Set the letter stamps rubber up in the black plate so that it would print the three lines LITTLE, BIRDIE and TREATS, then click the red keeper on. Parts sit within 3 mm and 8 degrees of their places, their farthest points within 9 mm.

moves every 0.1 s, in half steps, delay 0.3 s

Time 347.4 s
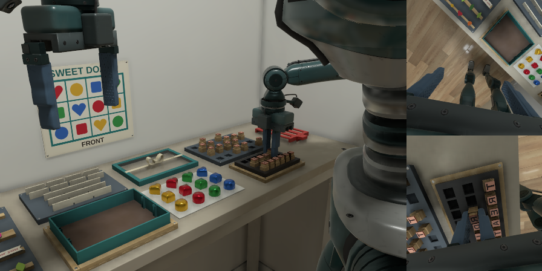C518 R550592478501600500565499424016e621521467 L463529358500600500534500594110e464480283

hold
hold
hold
R500498500
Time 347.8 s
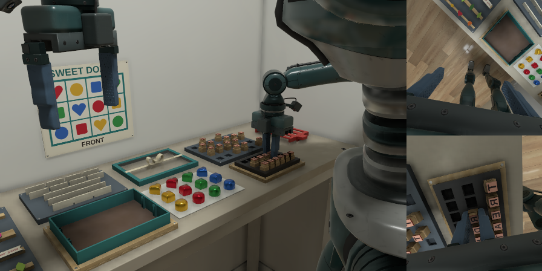C518 R549594478501600500565499424016e621522467 L463529358500600500534500594110e464480283

R500488500
R500476500
R498466504
R493464515
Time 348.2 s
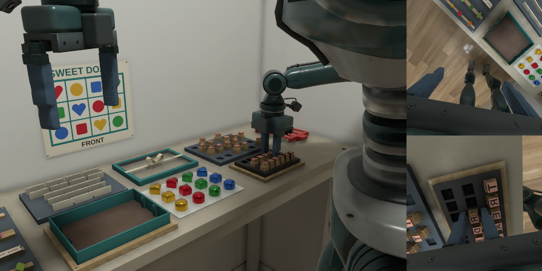C518 R549594478501600500565499424026e621522467 L463529358500600500534500594110e464480283

R478476544
R465492573e461506533
R455500592
R451502600
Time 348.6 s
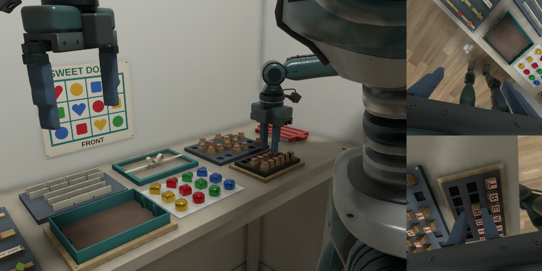C518 R548587480501600500565499424026e621519468 L463529358500600500534500594110e464480283

R448500604
R448500604
R449502600
R453504592
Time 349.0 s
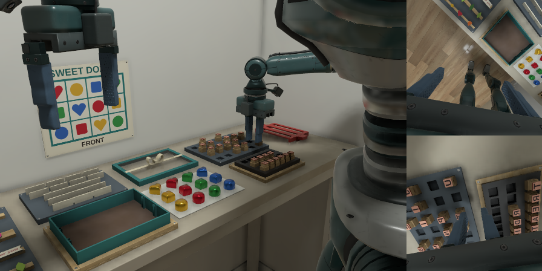C518 R539588499501600499565499424026e610520477 L463529358500600500534500594110e464480283

R466506567
R480508538
R493506515
hold
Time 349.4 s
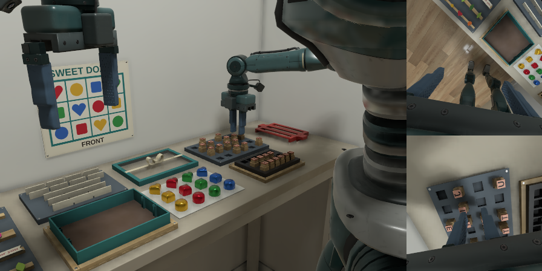C518 R529588520501600499565499424026e594521484 L463529358500600500534500594110e464480283

hold
hold
R500510498
R500522498
R500530500
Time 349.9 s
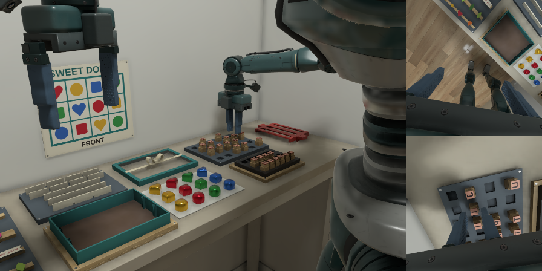C518 R527589523501600499565499424026e590522485 L463529358500600500534500594110e464480283

R500528500
R500520500
R500510500
hold
